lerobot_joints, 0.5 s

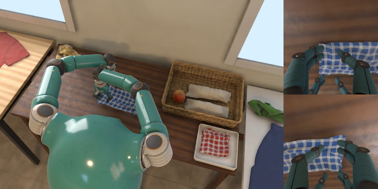R joints 98 -3 -89 49 91 -74 -9, 437 173 802, -1 -1 -100, 15 99 -1, 34, tips 0 -26 145, 12 25 146, -12 25 147. L joints 86 43 -84 74 -92 72 -51, 548 158 805, -1 -1 -100, -16 -99 1, 34, tips 0 26 146, 12 -25 146, -12 -25 147. Torso joints 468. Base. Camera -331 -268 2050, 56 15 -81, 27 -96 2
{"right_j1.pos": 98.2, "right_j2.pos": -3.3, "right_j3.pos": -89.1, "right_j4.pos": 49.4, "right_j5.pos": 91.5, "right_j6.pos": -73.9, "right_j7.pos": -9.0, "right_grip.pos": 27, "right_thumb_x.pos": 0.0, "right_thumb_y.pos": -25.7, "right_thumb_z.pos": 145.1, "right_index_x.pos": 11.5, "right_index_y.pos": 24.9, "right_index_z.pos": 146.4, "right_middle_x.pos": -11.5, "right_middle_y.pos": 24.9, "right_middle_z.pos": 146.9, "left_j1.pos": 85.7, "left_j2.pos": 43.2, "left_j3.pos": -83.7, "left_j4.pos": 73.7, "left_j5.pos": -91.9, "left_j6.pos": 72.5, "left_j7.pos": -50.7, "left_grip.pos": 27, "left_thumb_x.pos": 0.0, "left_thumb_y.pos": 25.9, "left_thumb_z.pos": 145.5, "left_index_x.pos": 11.5, "left_index_y.pos": -25.0, "left_index_z.pos": 146.5, "left_middle_x.pos": -11.5, "left_middle_y.pos": -24.9, "left_middle_z.pos": 146.9, "t1.pos": 468.2, "forward.pos": 0.0, "left.pos": 0.0, "turn_left.pos": 0.0}

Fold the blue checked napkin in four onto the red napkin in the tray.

{"right_j1.pos": 97.6, "right_j2.pos": -4.8, "right_j3.pos": -89.2, "right_j4.pos": 46.9, "right_j5.pos": 91.1, "right_j6.pos": -73.3, "right_j7.pos": -10.0, "right_grip.pos": 27, "right_thumb_x.pos": 0.0, "right_thumb_y.pos": -26.4, "right_thumb_z.pos": 145.2, "right_index_x.pos": 11.5, "right_index_y.pos": 24.8, "right_index_z.pos": 146.5, "right_middle_x.pos": -11.5, "right_middle_y.pos": 24.6, "right_middle_z.pos": 146.7, "left_j1.pos": 85.5, "left_j2.pos": 42.8, "left_j3.pos": -84.5, "left_j4.pos": 73.6, "left_j5.pos": -92.0, "left_j6.pos": 71.4, "left_j7.pos": -50.4, "left_grip.pos": 27, "left_thumb_x.pos": 0.0, "left_thumb_y.pos": 26.7, "left_thumb_z.pos": 145.6, "left_index_x.pos": 11.5, "left_index_y.pos": -25.6, "left_index_z.pos": 146.6, "left_middle_x.pos": -11.5, "left_middle_y.pos": -25.2, "left_middle_z.pos": 147.0, "t1.pos": 468.3, "forward.pos": 0.0, "left.pos": 0.0, "turn_left.pos": 0.0}
